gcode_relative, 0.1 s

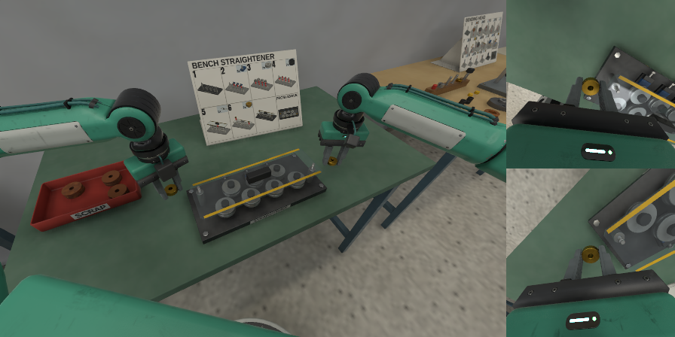R 610 -129 101, 0 0 -100, -14 99 0, 29. L 402 275 123, -1 0 -100, 81 -58 -1, 29. Camera 134 17 525, 68 13 -72, 19 -98 0

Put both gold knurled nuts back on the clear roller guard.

T1 G91 G1 X-4.2 Y11.8 Z8.7 A-0.1 B0.0 C8.7 S14.7
T2 G91 G1 X10.1 Y-11.4 Z4.6 A0.1 B-0.2 C7.5 S14.8
